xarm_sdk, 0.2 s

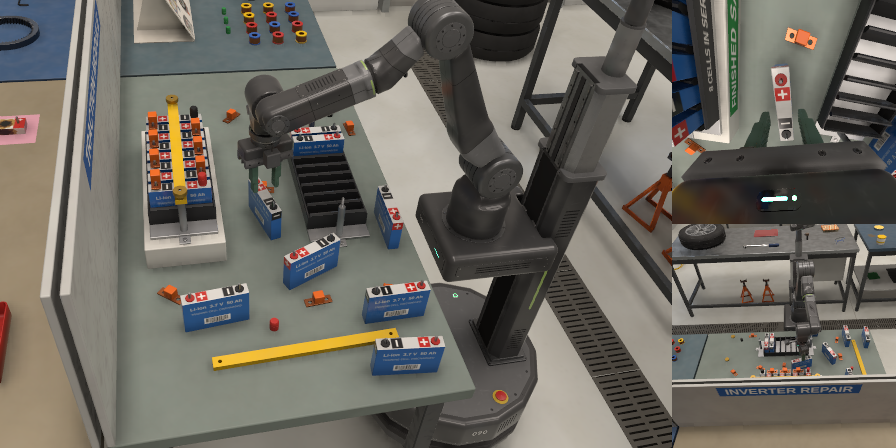R 603 -8 110, 0 0 -100, -96 -28 0, 40. Base. Camera 765 1121 1067, -21 -70 -68, -97 21 8
arm.set_servo_cartesian([602.7, -8.2, 110.0, -179.9, 0.1, -73.7])
arm.set_gripper_position(307)
base.move(0.0, 0.0, 0.0)

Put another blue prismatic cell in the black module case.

arm.set_servo_cartesian([602.8, -8.1, 88.7, -179.9, 0.1, -73.6])
